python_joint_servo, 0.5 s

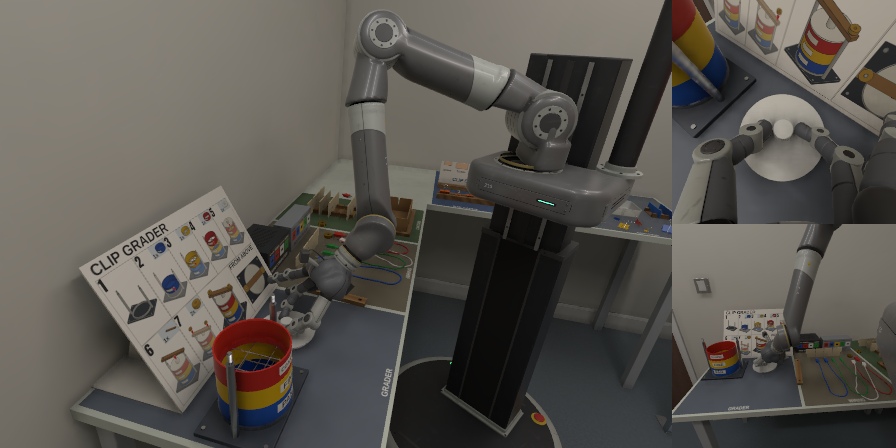R joints 50 65 23 124 21 -56 75, 563 -241 35, 62 -28 -73, -41 -91 0, 30, tips 0 -28 176, 30 125 157, 0 25 179, -30 125 157. Torso joints 869. Base. Camera 1002 323 601, -65 -64 -42, -72 69 5
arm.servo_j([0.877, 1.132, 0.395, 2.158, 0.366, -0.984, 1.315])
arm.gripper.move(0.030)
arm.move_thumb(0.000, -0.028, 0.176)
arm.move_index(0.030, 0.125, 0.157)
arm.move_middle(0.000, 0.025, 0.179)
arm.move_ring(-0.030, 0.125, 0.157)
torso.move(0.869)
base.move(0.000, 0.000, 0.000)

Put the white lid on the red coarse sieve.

arm.gripper.move(0.006)
arm.move_thumb(0.000, -0.008, 0.169)
arm.move_index(0.030, 0.117, 0.164)
arm.move_middle(0.000, -0.004, 0.167)
arm.move_ring(-0.030, 0.117, 0.164)
